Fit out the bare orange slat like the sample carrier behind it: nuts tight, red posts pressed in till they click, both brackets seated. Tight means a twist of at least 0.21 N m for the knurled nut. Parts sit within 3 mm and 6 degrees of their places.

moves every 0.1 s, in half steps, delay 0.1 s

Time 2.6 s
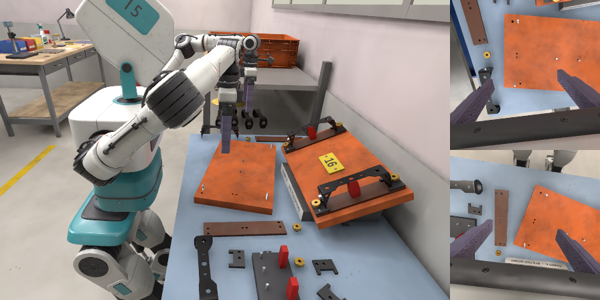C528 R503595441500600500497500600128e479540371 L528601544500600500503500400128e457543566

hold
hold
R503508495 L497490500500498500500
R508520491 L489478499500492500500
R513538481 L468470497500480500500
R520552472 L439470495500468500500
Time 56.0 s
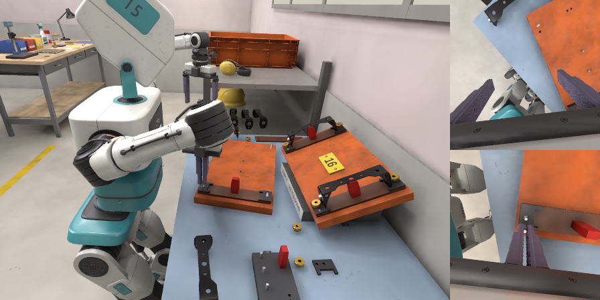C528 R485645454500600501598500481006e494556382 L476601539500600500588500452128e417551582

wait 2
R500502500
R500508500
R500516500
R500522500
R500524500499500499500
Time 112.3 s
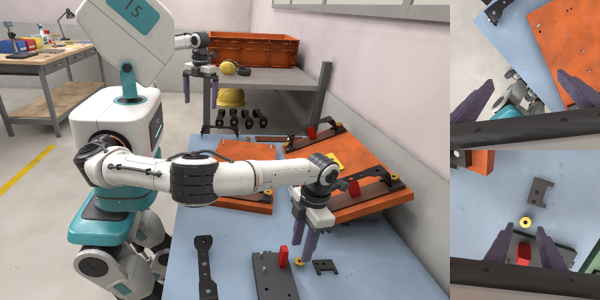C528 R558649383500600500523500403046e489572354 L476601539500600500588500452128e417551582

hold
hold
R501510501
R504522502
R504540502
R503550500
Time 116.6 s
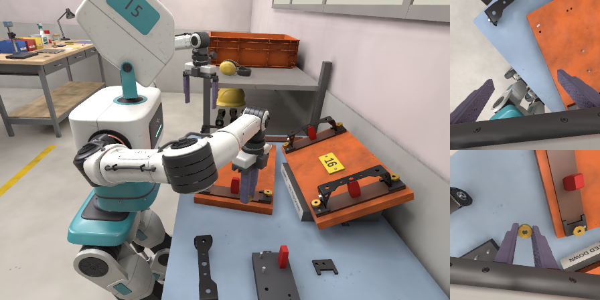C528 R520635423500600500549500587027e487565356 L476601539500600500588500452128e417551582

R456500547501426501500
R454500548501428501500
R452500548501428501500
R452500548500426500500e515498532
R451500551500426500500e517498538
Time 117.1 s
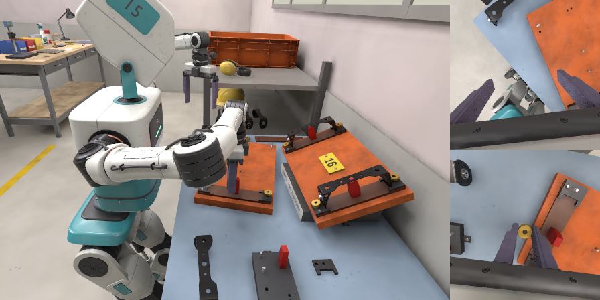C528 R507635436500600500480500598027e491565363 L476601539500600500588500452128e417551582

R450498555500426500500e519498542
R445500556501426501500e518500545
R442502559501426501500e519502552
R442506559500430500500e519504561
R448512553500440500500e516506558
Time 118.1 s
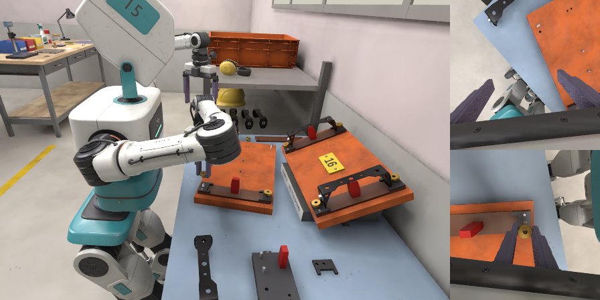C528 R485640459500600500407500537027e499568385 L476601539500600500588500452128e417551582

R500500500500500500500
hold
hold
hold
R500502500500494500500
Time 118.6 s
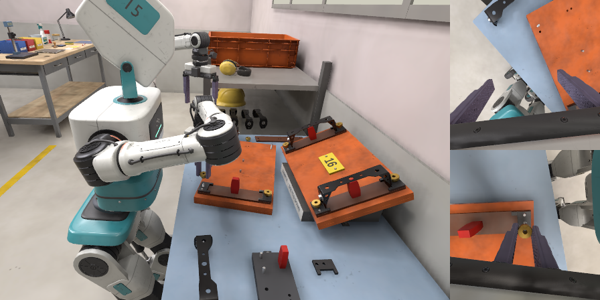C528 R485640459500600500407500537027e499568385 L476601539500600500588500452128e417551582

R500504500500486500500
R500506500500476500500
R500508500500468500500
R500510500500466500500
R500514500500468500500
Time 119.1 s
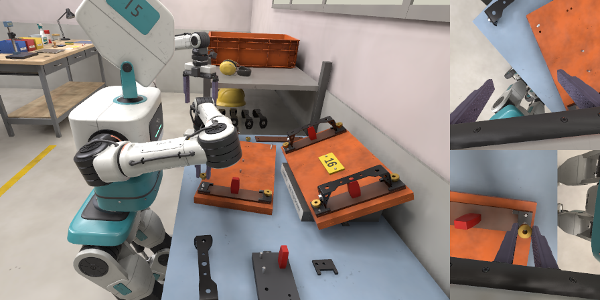C528 R485642459500600500401500514027e500571385 L476601539500600500588500452128e417551582

R500518500500474500500
R500522500500482500500
R500520500
R499516501500498500500
R500512500
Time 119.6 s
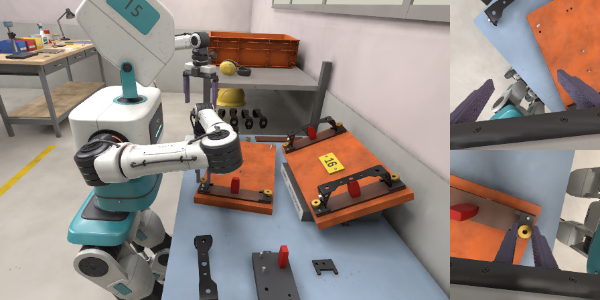C528 R485647459500600500400500500027e501574386 L476601539500600500588500452128e417551582

R500508500
hold
hold
hold
R500502500
R500506500500506500500
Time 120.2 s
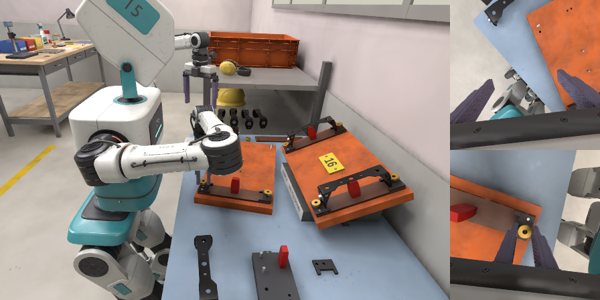C528 R485648459500600500400500500027e501575386 L476601539500600500588500452128e417551582

R501504501500546500500e497488503
R501504501500586500500
R501504501501604499500
R501504501500610500500
R501504501500610500500
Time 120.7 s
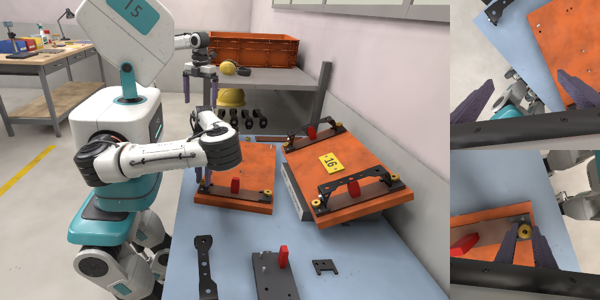C528 R485648459500600500426500568027e500572386 L476601539500600500588500452128e417551582

R501504501500610500500e494478505
R501504501500610500500
R501504501500610500500
R501504501500610500500
R501504501500610500500e493476507
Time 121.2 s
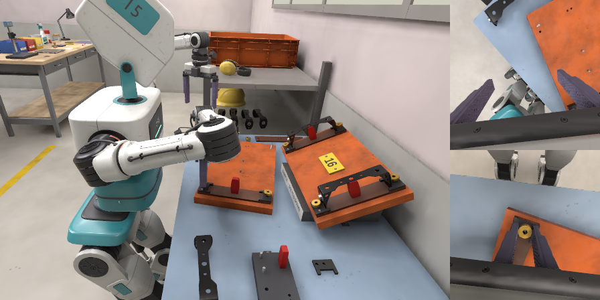C528 R485648459500600500520500598027e498566386 L476601539500600500588500452128e417551582

R501504501500608500500
R500504500500608500500
R500504500500610500500
R500504500500610500500e488472511
R500504500500610500500
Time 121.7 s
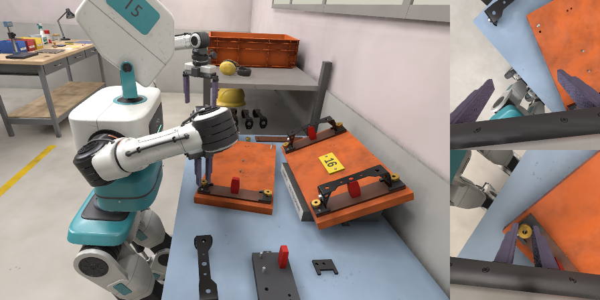C528 R485648459500600500594500533027e496559387 L476601539500600500588500452128e417551582

R500504500500610500500
R500504500500610500500
R500504500500608500500e484468515
R500504500500608500500
R500502500500610500500
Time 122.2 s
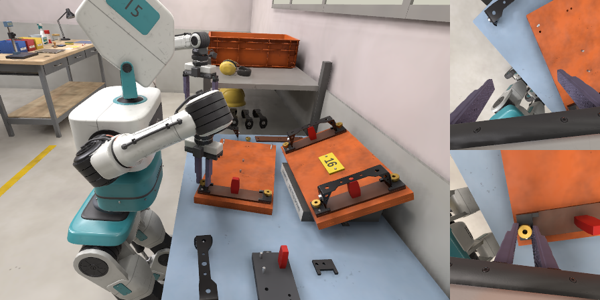C528 R485649459500600500577500436027e492551390 L476601539500600500588500452128e417551582

R500502500500610500500
R500502500500610500500e478464520
R500502500500608500500
R500502500500608500500
R500502500500608500500
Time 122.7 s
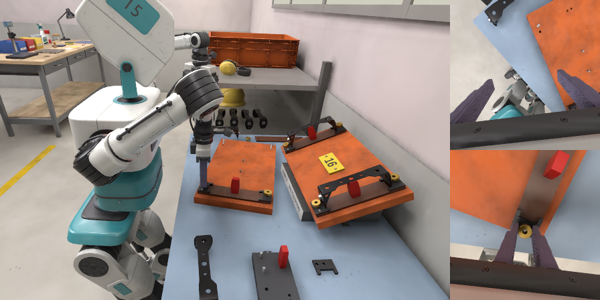C528 R485649459500600500484500401027e486542395 L476601539500600500588500452128e417551582

R499502501500608500500e466464528
R499502501500608500500
R499502501500600500510
R500502500500562500508
R500502500500522500500
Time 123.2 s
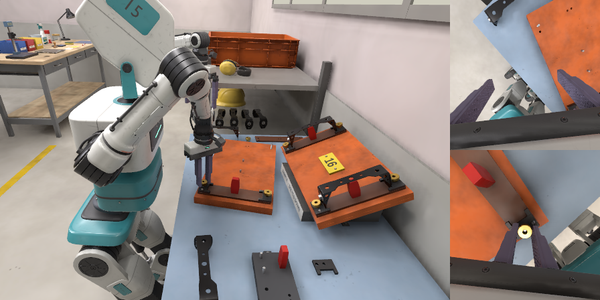C528 R485649459500600500414500450027e478534401 L476601539500600500588500452128e417551582

R500502500500504500500
hold
hold
hold
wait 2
R499500501500456500500
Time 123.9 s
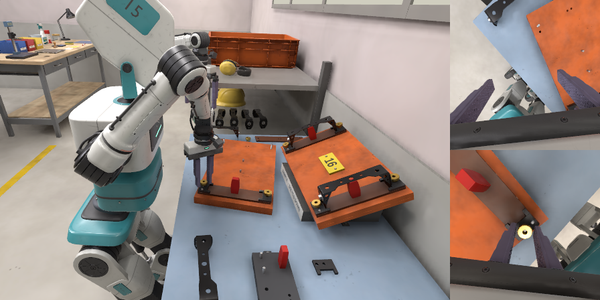C528 R485649459500600500413500451035e477534401 L476601539500600500588500452128e417551582

R499500501500414500500
R501502499500400500500
R503500500500398500500
R501500501500398500500
R500500500500398500500
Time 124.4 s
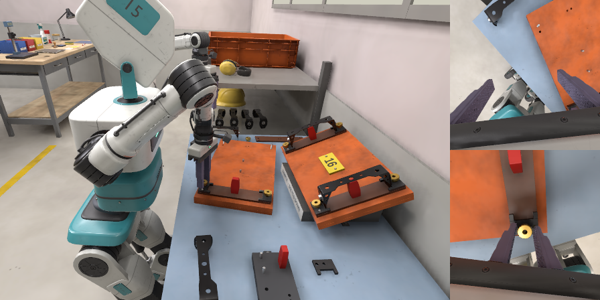C528 R485649459500600500475500403035e486542395 L476601539500600500588500452128e417551582

R500500500500398500500
R500500500500398500500
R500500500500398500500e518528487
R500502500500398500500
R499500501500398500500
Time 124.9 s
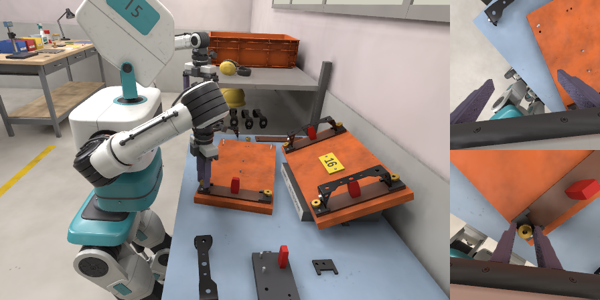C528 R485649459500600500566500425035e492551390 L476601539500600500588500452128e417551582

R500500500500398500500
R500500500500398500500e513526491
R500502500500400500500
R500500500500400500500
R499500499499398501500
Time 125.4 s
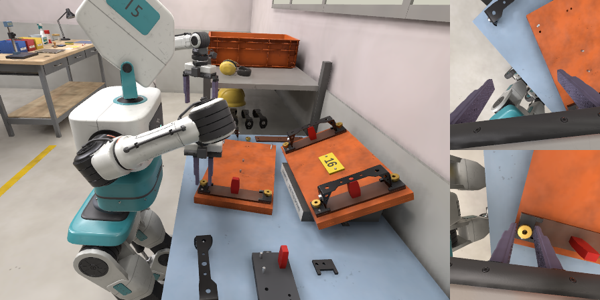C528 R485649459500600500599500512035e496559388 L476601539500600500588500452128e417551582

R500500500499398501500e509520498
R500500500500398500500
R500500500500398500500
R500502500500398500500
R501500501500398500500e506518498
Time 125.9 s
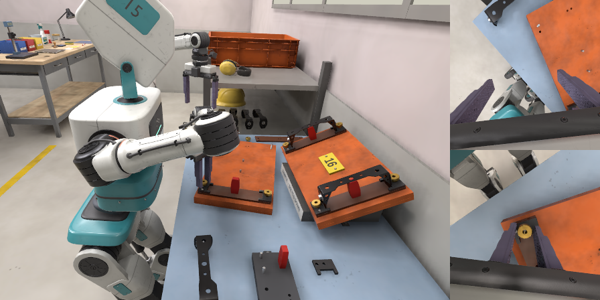C528 R485649459500600500546500589035e498566386 L476601539500600500588500452128e417551582

R500500500500398500500
R500500500500398500500
R500500500500398500500
R500500500500398500500e504516502
R500500500500398500500
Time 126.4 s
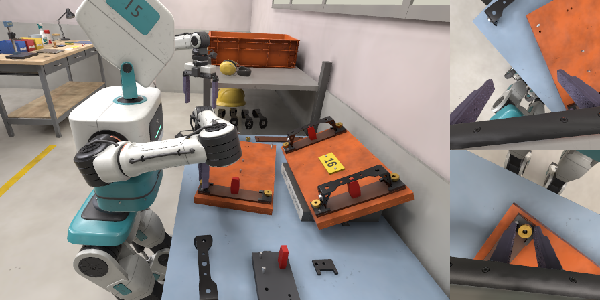C528 R485649459500600501452499588035e500571385 L476601539500600500588500452128e417551582

R500500500499398499500
R500502500499404499465
R500500500500442500500
R499498499500488500500e499494499
R499498499500544500500
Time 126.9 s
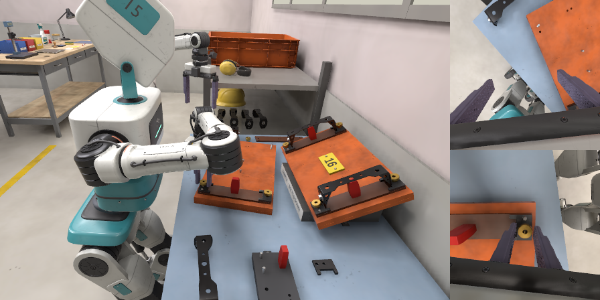C528 R485649459500600500405500532027e501574385 L476601539500600500588500452128e417551582

R500498500500588500500
R500498500500606500500e494478502
R500498500500610500500
R499498499500610500500
R499498499500608500500
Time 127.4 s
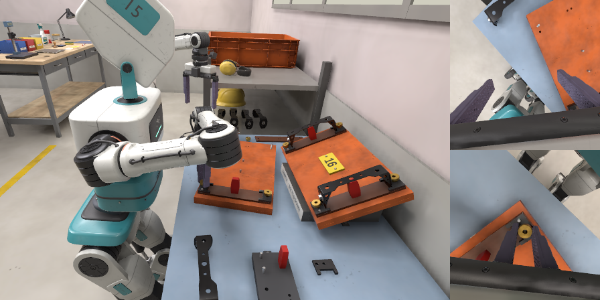C528 R485649459500600500462500593026e499569386 L476601539500600500588500452128e417551582

R500498500500608500500e494478505
R500498500500608500500
R500498500500608500500e491474502
R500498500500608500500
R499498501500608500500
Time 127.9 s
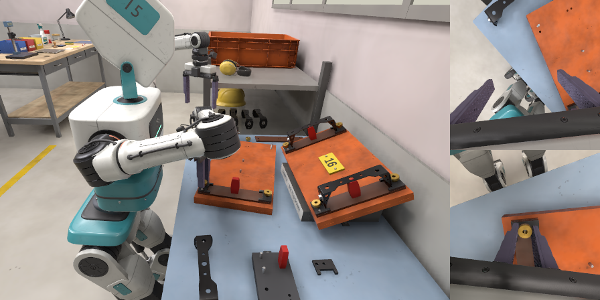C528 R485649459500600500560500580026e497563387 L476601539500600500588500452128e417551582

R499498501500610500500e490470504
R500498500500610500500
R500498500500608500500
R500498500500608500500
R501498501500608500500e484466509
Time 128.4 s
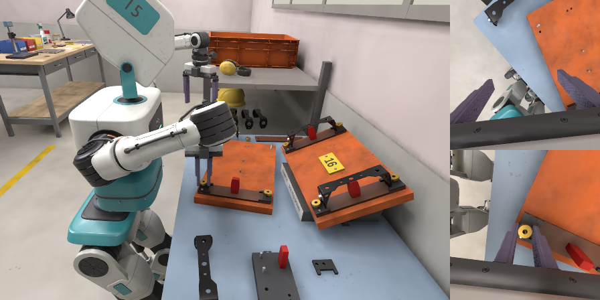C528 R485649459500600500599500489026e495556389 L476601539500600500588500452128e417551582

R501496501500608500500
R501496501500608500500
R501496501499610499500
R501496501499610499500
R501496501500608497500e474460515
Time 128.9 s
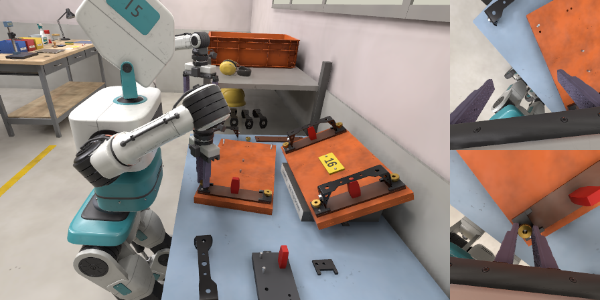C528 R485649459499600500541500409026e490548392 L476601539500600500588500452128e417551582

R501496501500608497500
R501496499499608499500
R501496499500608500500
R501496499500608500500
R501496499499608499500e460460533
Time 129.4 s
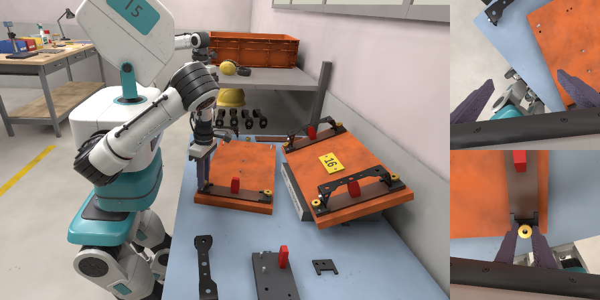C528 R485649459499600501443500418026e482538397 L476601539500600500588500452128e417551582

R501496499499608499500
R501496499497602500510
R501496499497564500509
R501496499499522499500
hold
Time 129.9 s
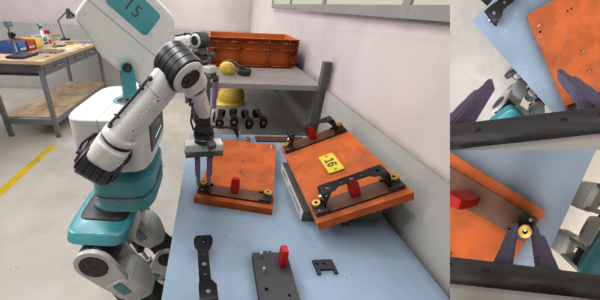C528 R486649459500600500401500484036e474531404 L476601539500600500588500452128e417551582

R497500500500500500500
hold
R499502499
hold
hold
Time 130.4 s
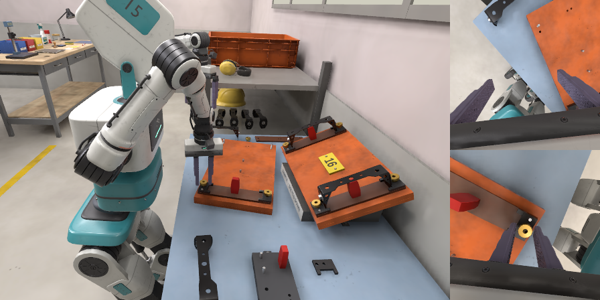C528 R485649459500600500401500484035e474531404 L476601539500600500588500452128e417551582

hold
R500500500500454500500
R500500500500408500500
R500500500500394500500
R500500500500394500500
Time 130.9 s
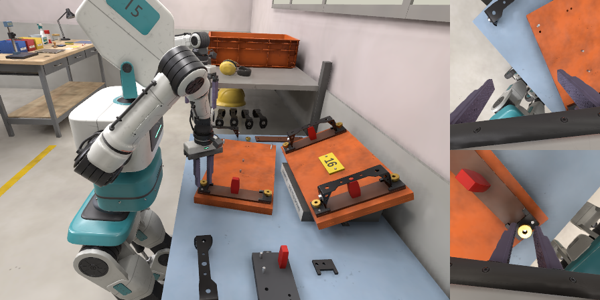C528 R485649459500600500424500435035e480536399 L476601539500600500588500452128e417551582

R500500500500392500500
R500500500500392500500
R500500500500392500500
R500500500500394500500
R500500500500394500500
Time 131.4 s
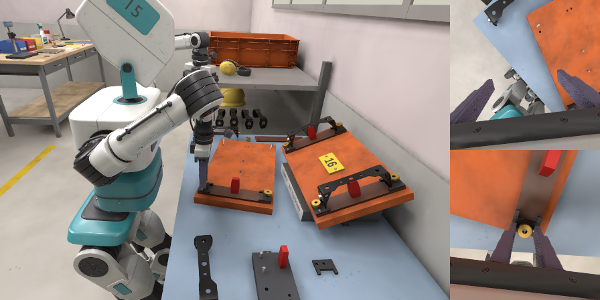C528 R485649459500600500516500401035e489546392 L476601539500600500588500452128e417551582

R500500500500392500500
R500500500500392500500
R500500500500394500500e515526492
R500500500500394500500
R500500500500392500500
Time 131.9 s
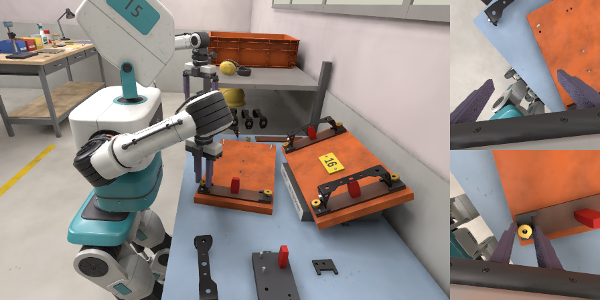C528 R485649459500600500593500462035e494555389 L476601539500600500588500452128e417551582

R500500500500392500500
R500500500500392500500
R499502501500392500500e509522498
R500502500500394500500
R500500500500394500500
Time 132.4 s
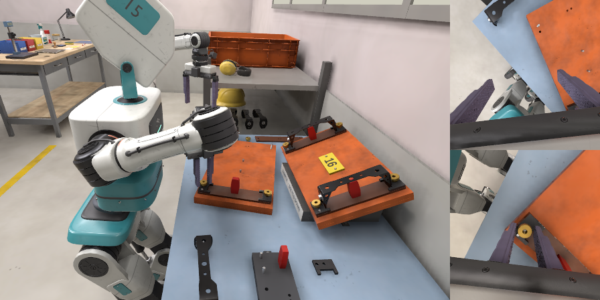C528 R485649459500600500580500560035e497562387 L476601539500600500588500452128e417551582

R500500500500392500500
R500500500499392501500e507520499
R500500500500392500500
R500500500500392500500
R500500500500392500500
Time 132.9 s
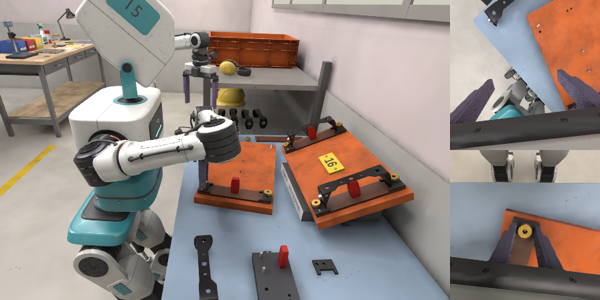C528 R485649459500600500490500599035e499569386 L476601539500600500588500452128e417551582

R500500500500394500500e504514502
R500500500499394499500
R500500500499392499500
R500500500500400500465
R500502500500438500500
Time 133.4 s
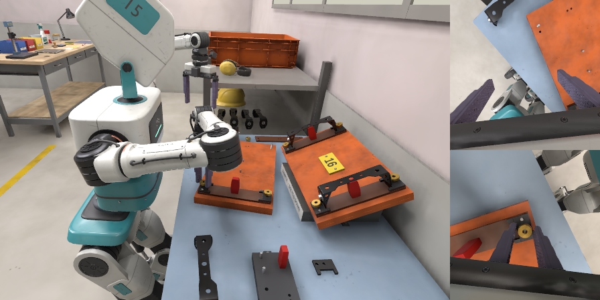C528 R485649459500600500411500545035e501574385 L476601539500600500588500452128e417551582

R500504500500486500500
R500502500500544500500e497488503
R500502500500588500500
R500502500500606500500
R500502500500610500500
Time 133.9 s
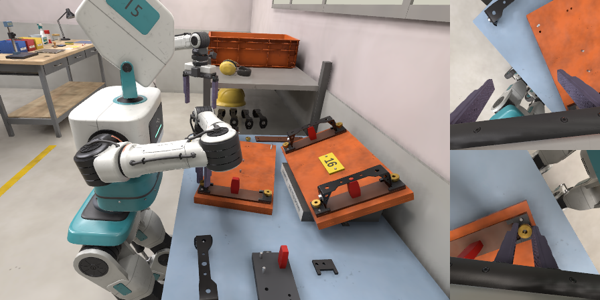C528 R485649459500600500439500580026e500572386 L476601539500600500588500452128e417551582

R500500500500610500500e494478502
R500500500500610500500
R500500500500608500500
R500500500500608500500e493476504
R500500500500608500500
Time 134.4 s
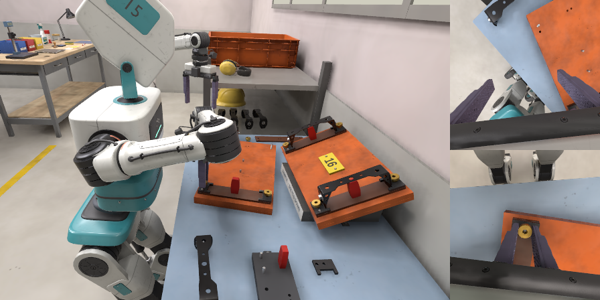C528 R485649459500600500538500593026e498566386 L476601539500600500588500452128e417551582

R500500500500610500500
R500500500500610500500
R500500500500608500500e490472506
R500500500500608500500
R500500500500608500500
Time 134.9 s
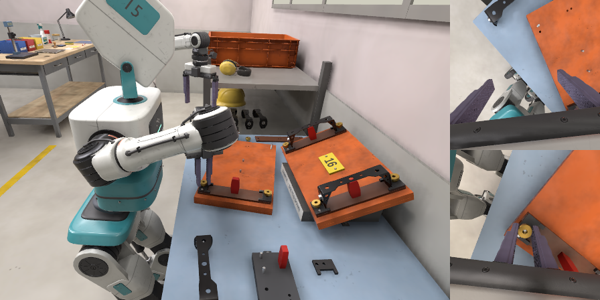C528 R485649459500600500599500514026e496559388 L476601539500600500588500452128e417551582

R500500500500608500500e487470509
R500500500500608500500
R500500500500608500500
R500500500500608500500
R500500500500608500500e481466514
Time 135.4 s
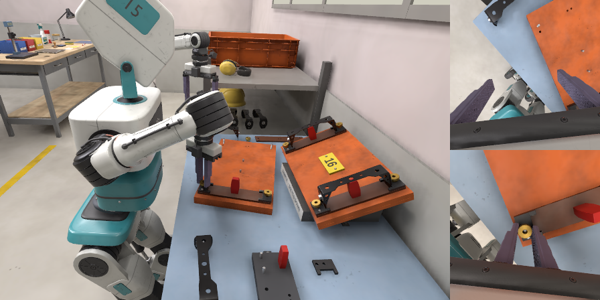C528 R485649459500600500563500423026e492552390 L476601539500600500588500452128e417551582

R500500500500610500500
R500500500500610500500
R500500500500608500500
R500500500500608500500
R500500500500608500500e469462525
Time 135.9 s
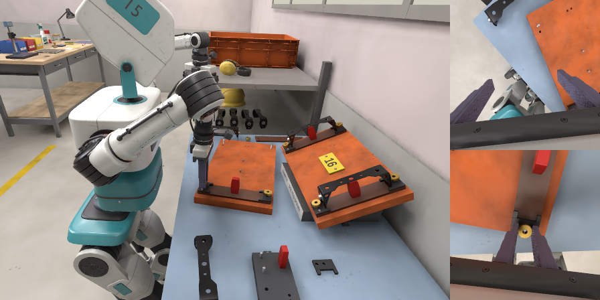C528 R485649459500600500465500406026e486543394 L476601539500600500588500452128e417551582

R500500500500608500500
R500500500500608500500
R500500500500608500500
R500500500497600500510
R500498500497564500509
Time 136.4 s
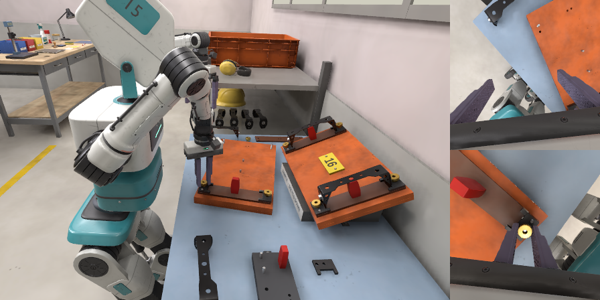C528 R485649459500600500402500479026e477533402 L476601539500600500588500452128e417551582

R500498500500524500500
hold
hold
hold
hold
hold
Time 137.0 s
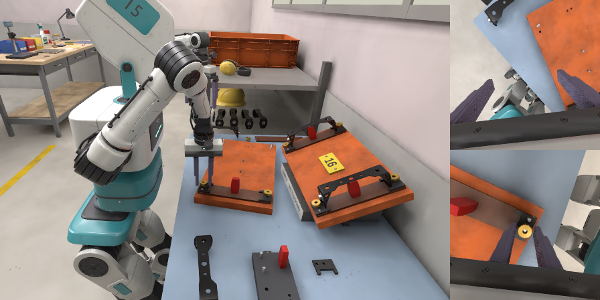C528 R485649459500600500401500490035e475532403 L476601539500600500588500452128e417551582

R500500500500452500500
R500502500500406500500
R501502499500392500500
R500500500500392500500
R500500500500392500500
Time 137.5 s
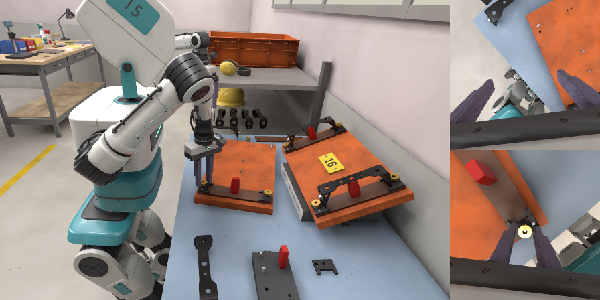C528 R485649459500600500435500424035e483539397 L476601539500600500588500452128e417551582

R500500500500392500500
R500500500500392500500
R500500500500392500500
R500500500500392500500
R500500500500390500500
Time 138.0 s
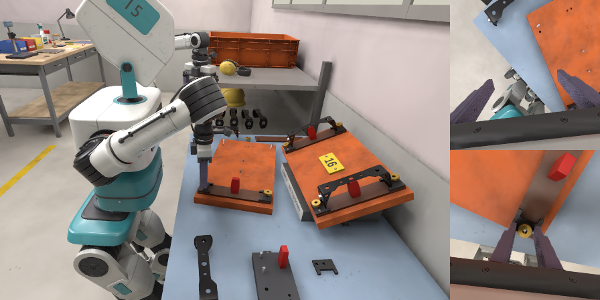C528 R485649459500600500532500405035e491549391 L476601539500600500588500452128e417551582

R500502500500390500500
R500502500500392500500e515528490
R500500500500392500500
R500500500500392500500
R500500500500392500500
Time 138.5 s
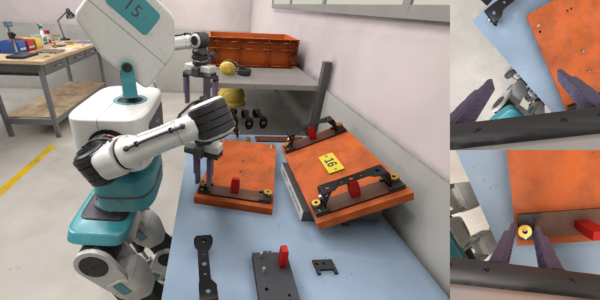C528 R485649459500600500598500480035e495558388 L476601539500600500588500452128e417551582

R500500500500390500500e510524494
R500500500499390501500
R500500500499392501500
R500500500500392500500
R500500500500392500500e506520495
